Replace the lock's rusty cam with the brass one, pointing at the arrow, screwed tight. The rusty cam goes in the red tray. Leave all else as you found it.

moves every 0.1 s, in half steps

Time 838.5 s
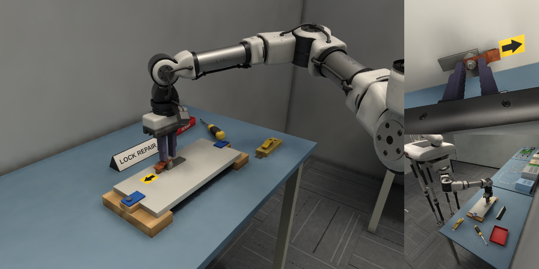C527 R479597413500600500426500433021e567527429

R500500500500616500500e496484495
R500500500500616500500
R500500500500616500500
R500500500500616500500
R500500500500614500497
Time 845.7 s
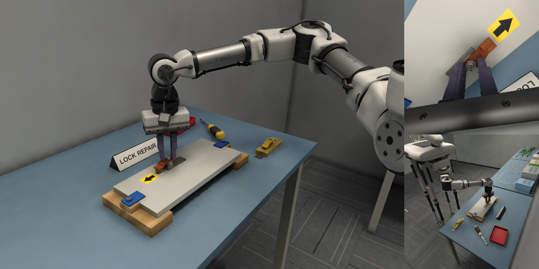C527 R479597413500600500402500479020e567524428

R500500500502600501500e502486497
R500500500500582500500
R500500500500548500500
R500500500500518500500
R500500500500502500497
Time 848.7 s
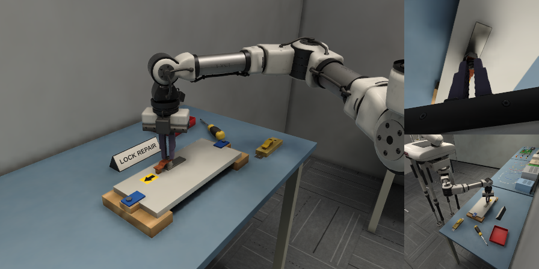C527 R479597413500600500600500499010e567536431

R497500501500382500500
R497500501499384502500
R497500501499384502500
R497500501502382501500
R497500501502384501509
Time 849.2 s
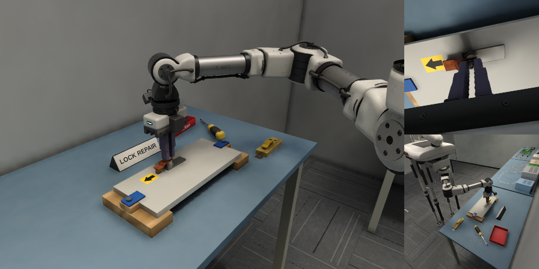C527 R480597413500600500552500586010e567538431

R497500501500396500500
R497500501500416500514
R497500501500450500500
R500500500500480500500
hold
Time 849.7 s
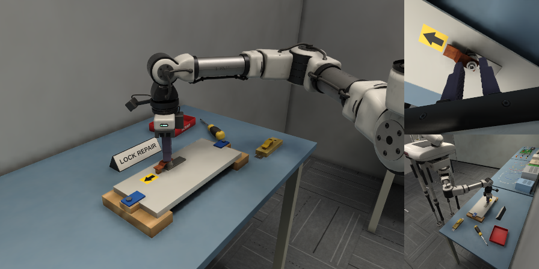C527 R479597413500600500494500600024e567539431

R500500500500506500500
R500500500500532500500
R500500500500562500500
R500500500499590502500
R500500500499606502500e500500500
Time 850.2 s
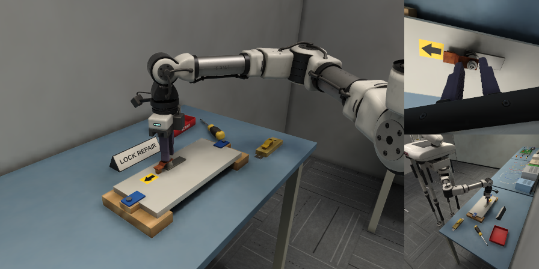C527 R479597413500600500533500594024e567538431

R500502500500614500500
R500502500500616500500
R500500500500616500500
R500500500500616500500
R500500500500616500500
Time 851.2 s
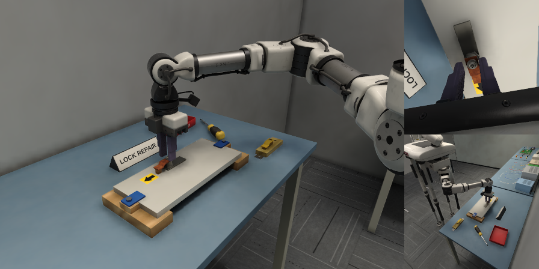C527 R479597413500600500567500426024e567533431

R502502501500618500500
R500500500500618500500
R500500500500616500500
R500500500500616500500
R500502500500616500500e501490498
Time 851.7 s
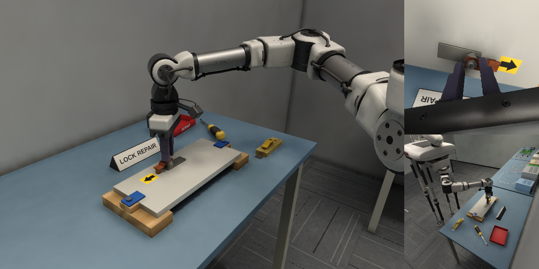C527 R479597413500600500469500405024e567529430

R500500500502616501500
R500500500500616500500
R500500500500616500500
R500500500500616500500
R500500500500616500500
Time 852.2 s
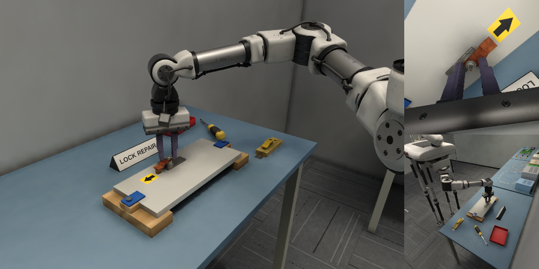C527 R479597413500600500402500479024e567525429

R500500500500616500500
R500502500500614500497
R500500500500602500500e499484494
R500500500500582500500
R500500500500548500497
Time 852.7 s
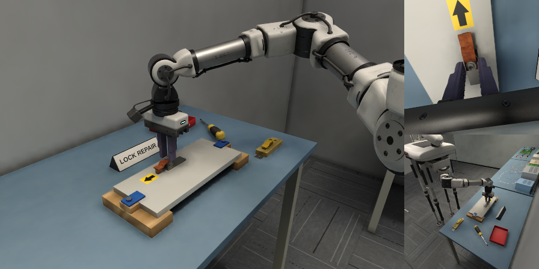C527 R479597413500600500425500566021e566520427

hold
R500500500500502500497
hold
R499500502502500501497
hold
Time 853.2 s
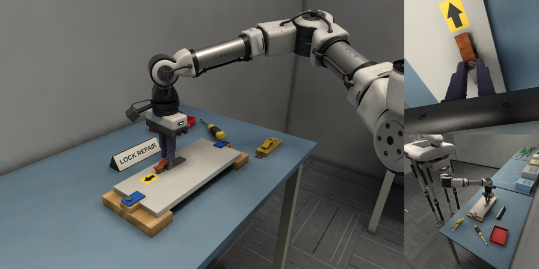C527 R479597413500600500430500571015e566519427

hold
R499500502500468500500
R499500502500436500500
R497500501500408500500
R497500501500392500500
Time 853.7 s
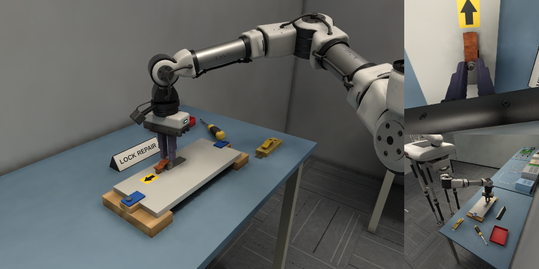C527 R479597413501600500408500540015e566521428

R497500501500384500500
R499500502500382500500
R497500501499382502500
R497500501499382502500
R497500501500382500500
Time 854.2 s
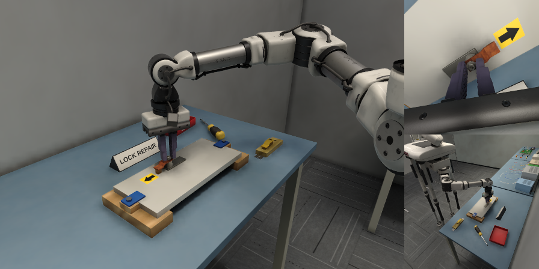C527 R479597413500600500419500442015e567527429

R497500501502382501500
R497500501501382503500
R497500501499382502500
R497500501500380500500
R497500501500380500500
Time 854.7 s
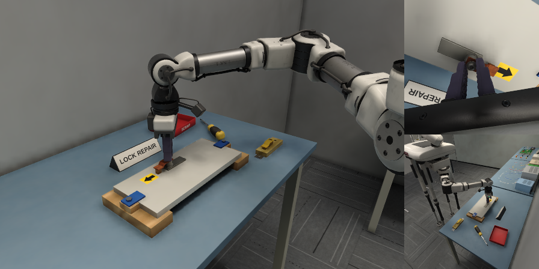C527 R480597413501600500510500400015e567531430

R497500501500382500500
R497500501499382502500
R497500501499382502500
R497500501500382500500
R497498501500382500500
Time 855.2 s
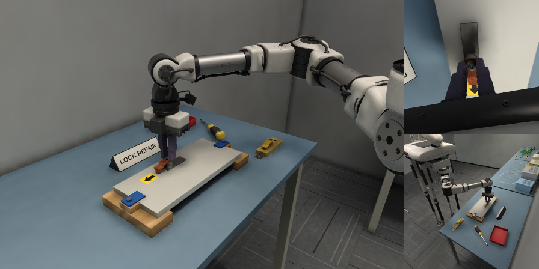C527 R479597413501600500591499458015e567535431

R497498501500382500500
R497498501499382502500
R497498501499382502500
R497498501500382500500
R497498501502382501500
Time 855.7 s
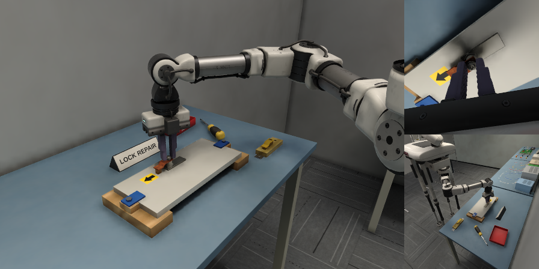C527 R479597413501600500582500558015e567538431

R497498501502382501500
R497498501500386500500
R498500499500398500500
R498500499500416500500
R498498499500450500500
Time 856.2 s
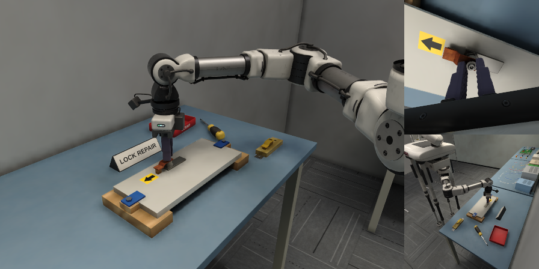C527 R479597413500600500503500600015e567539431

R497496501500480500500
hold
R500498500
hold
hold
R500492500
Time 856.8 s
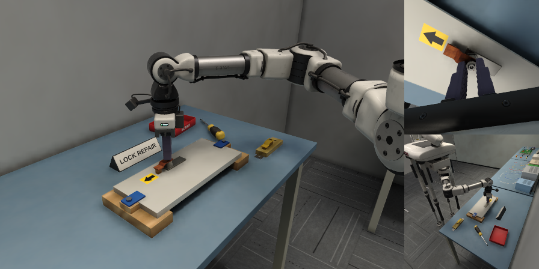C527 R479596413500600500494500600015e567539431

R503482502502502501500
R517472514507508504500
R536470529512514510500
R556478542517522514500e581488508
R569488552519526515500
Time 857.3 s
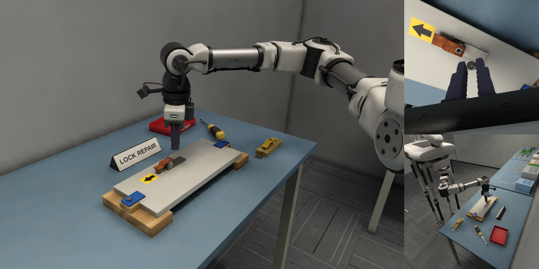C527 R486590418494599508504492600015e577535432

R577496558518530517500
R583498559515532517500
R589500561511534517500
R592500563506536513500
R596500565501536513500e607516472
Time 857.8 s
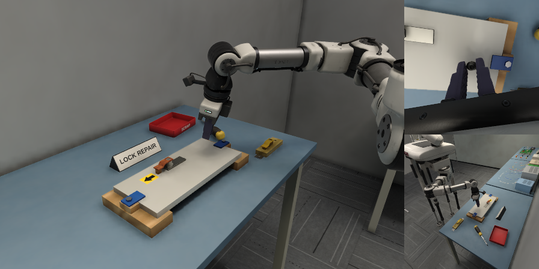C527 R508590434485596523535483592015e606535430

R594500564500536512500e605524468
R595500563496536509500
R595500563493536507500
R598502562488536504500
R597502559484536502500
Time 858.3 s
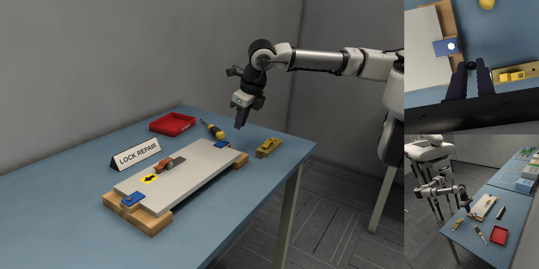C527 R533590450485596524564491577015e630540421

R596506558482534498500
R592512556481534497500
R587520553478532493500e522512485
R582530547476530489500
R570546539479526488500
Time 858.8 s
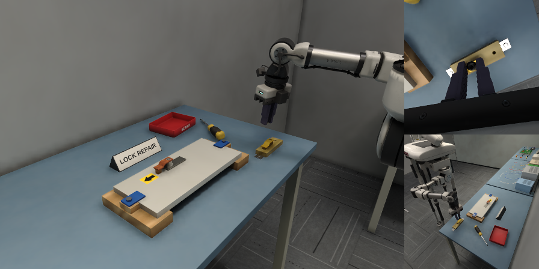C527 R557594464494599508583500555015e638543415

R556556532483522489500
R534552518490512493500
R513540506495504497500
R502522501
hold
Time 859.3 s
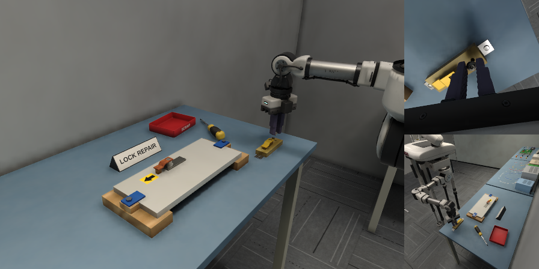C527 R565605468500600499589501547015e638547416

hold
hold
R501502498
R505508496
R505516496
R502520497
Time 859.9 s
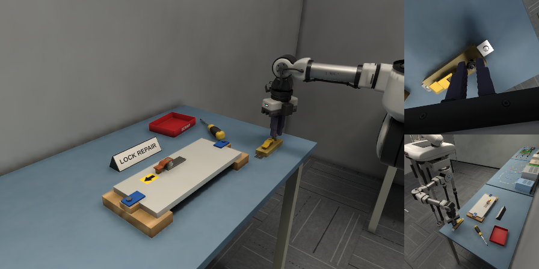C527 R565607468500600500589500547015e639547415

R501520498
R501518498
R500512500
R500508500
hold
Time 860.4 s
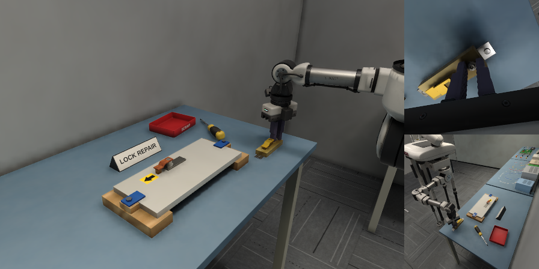C527 R566611468500600500589500547015e639549415

R500502500
hold
hold
R500500500500500500511
hold
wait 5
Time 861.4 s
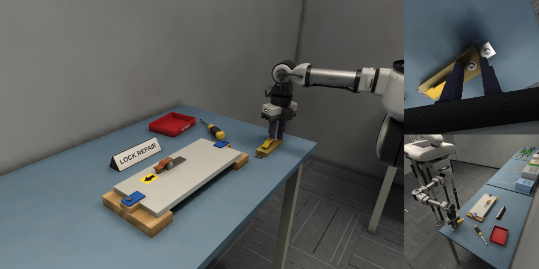C527 R566611468500600500588500547026e639549415

hold
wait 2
R500486500
R497468498502502501500
R486444493505506503500
R471428483507510507508
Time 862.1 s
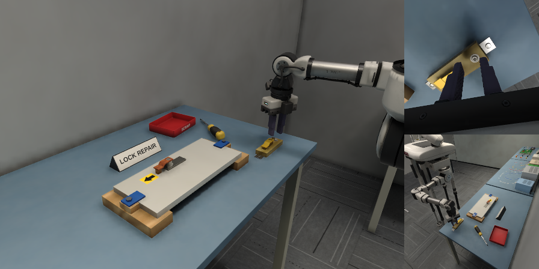C527 R564603467498600502590501544026e639546415

R446430469511518512500
R427444459515526517500e500490500
R414462453517530518500e490500508
R412472449517532518500
R407482446513534516500
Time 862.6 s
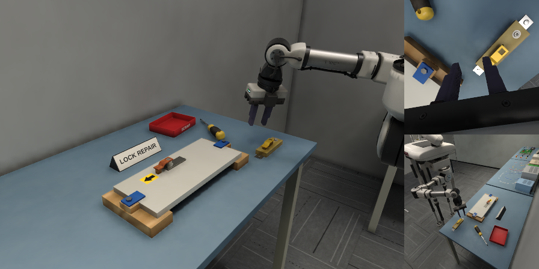C527 R544591456486597518597510521034e637543416

R404488442510536514500
R401494440506536513500
R404498439501536513500
R404500439495536511500
R404500439492536509500e404500540
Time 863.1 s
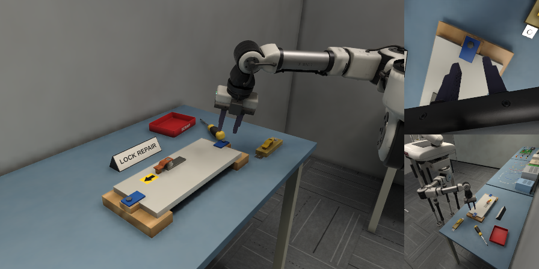C527 R518589440484596525598519490034e620540426

R405500437487534508500e400506535
R406500436483534508500e402508529
R411500439478532507500e406512522
R417502441474528507500e409514514
R425502446471526505500e424520510
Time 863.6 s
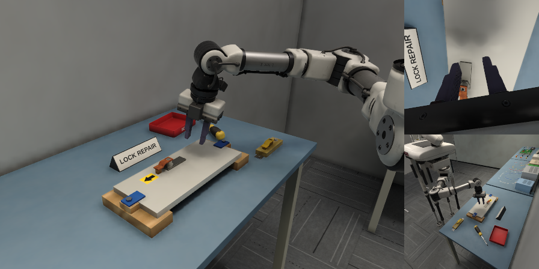C527 R495590424484598511589519459034e594542433

R432500450466524504500e432524505
R438500452465520503500
R443504455465516503500
R450510460467514502500
R457514467470514502500
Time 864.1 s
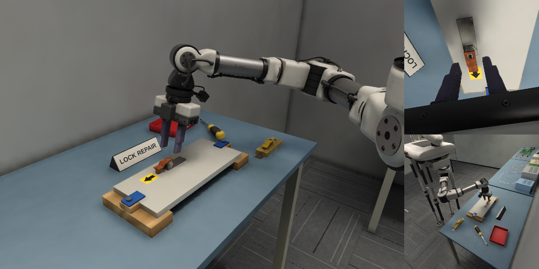C527 R480591412482597484581505441034e579549433

R472520477477510502500
R484520487486506500500
R493514496
R498504499499500502500
R500500500
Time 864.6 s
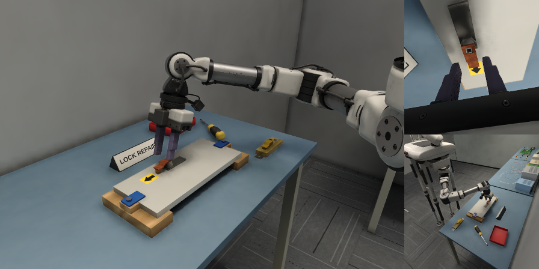C527 R477595410481595476578500438034e576554433

hold
R500502500500500500497
R500506500
R500510500
R499518497500500500497
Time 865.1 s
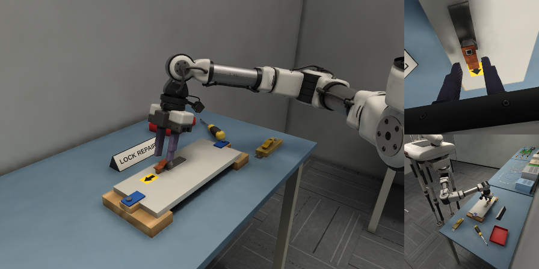C527 R477596410481595476578500438028e576554433

R498522496
R496522495
R495516497
hold
R500502500
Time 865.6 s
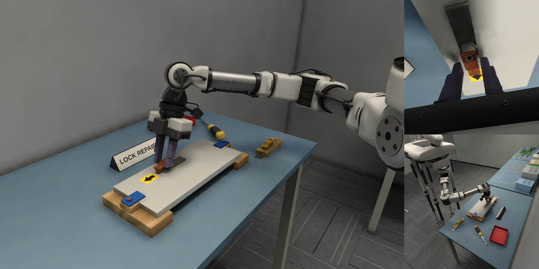C527 R476600409481595476578500438028e576556432

R500500500500500500497
hold
hold
hold
R500500500500500500497
hold
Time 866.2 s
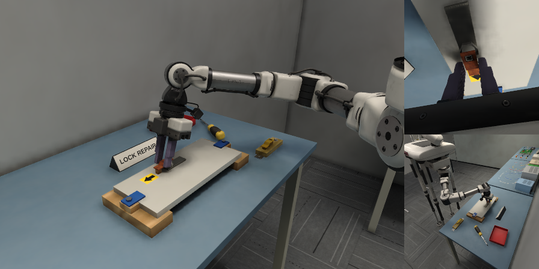C527 R476600409481595476578500438022e576556432

R500500500500500500497
hold
R500500500500500500497
hold
R500500500500500500497
R500500500500500500497
R500500500500500500497
hold
R500500500500500500497
hold
R500494500
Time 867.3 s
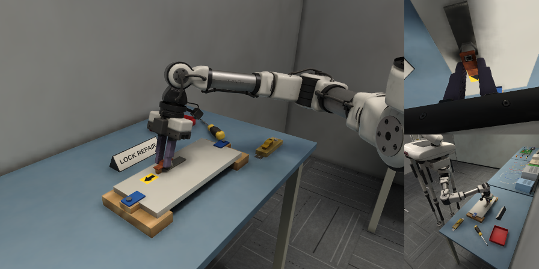C527 R476600409481595476578500438019e576556432

R501484503
R500470512507504500500
R499462523513508502500
R498464539522514503500
R500472555529518503500
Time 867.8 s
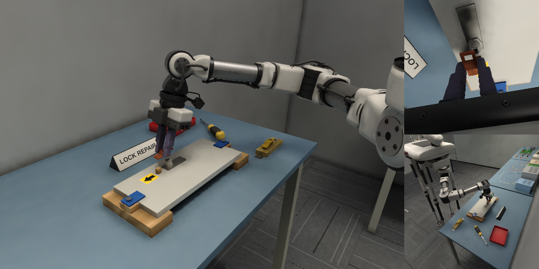C527 R476593413479597486575506434019e576550433

R499480567532522502500
R497486574531524504500
R497492584527526506500
R499494593524528507500
R499496603517532507500
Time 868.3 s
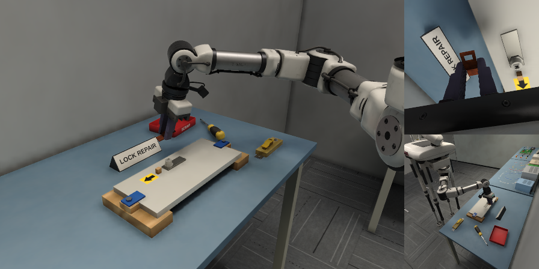C527 R476590434476596516558527423019e579542433

R497496610512534508500
R497498613503534509500
R497500613498532511500
R498500612492532509500e488520500
R498500609487532508500
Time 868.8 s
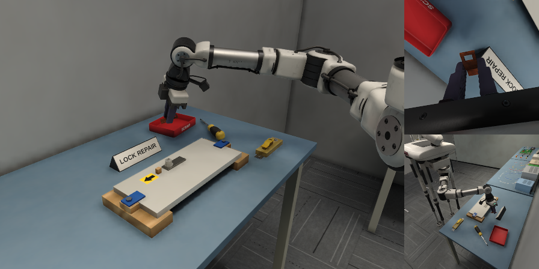C527 R475589460476594525534532412019e578543433

R496502608485532509500
R496506608482530510500
R496514605479528510500
R495526602478528512500
R495542588481524511500
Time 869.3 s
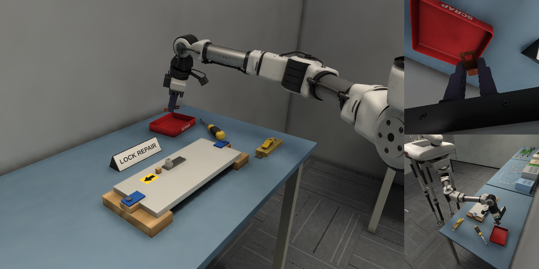C527 R475593490474595514503516401019e564546431

R494552570485520509500
R497550541492512504500
R496538517496506502500
R498520503
R497506501
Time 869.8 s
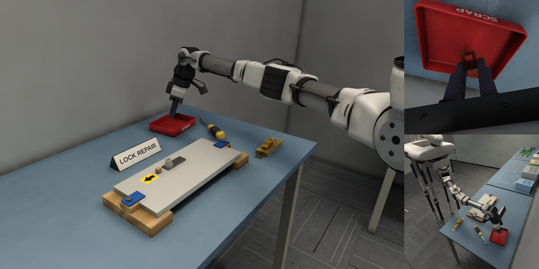C527 R475603500471595509492507401019e551549427

hold
hold
R504508498
R509518497
R511532498
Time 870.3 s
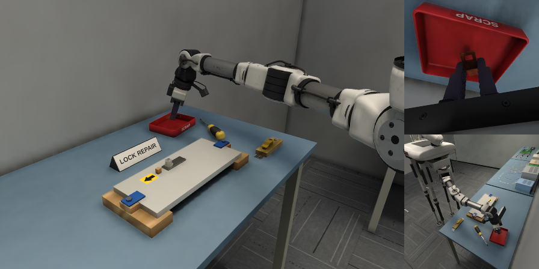C527 R476605500471595510492508401019e553551428

R507538500
R504536501
R503524499
R500512500
R500504500
